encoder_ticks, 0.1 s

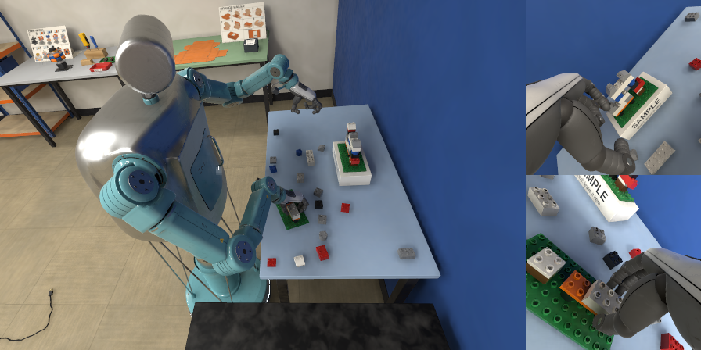R joints 41 10 -84 92 4 -70 68, 387 58 46, 1 1 -100, 94 34 1, 38, tips 15 19 124, 22 73 125, 4 72 124. L joints 21 51 0 119 52 -89 15, 452 360 291, -1 0 -100, -99 15 1, 31, tips 16 -15 107, 16 -79 108, 6 -44 74. Torso joints 395. Base. Camera 402 -613 926, -12 70 -70, 99 6 -11
2518,2157,1087,3090,2091,1249,2823,38,15,19,124,22,73,125,4,72,124,2289,2625,2053,3404,2636,1036,2219,31,16,-15,107,16,-79,108,6,-44,74,395,0,0,2048

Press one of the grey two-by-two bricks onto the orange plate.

2519,2158,1089,3095,2093,1244,2822,42,16,17,124,21,76,125,4,77,125,2289,2625,2053,3404,2636,1037,2219,31,15,-15,107,16,-78,108,6,-44,74,395,0,0,2048
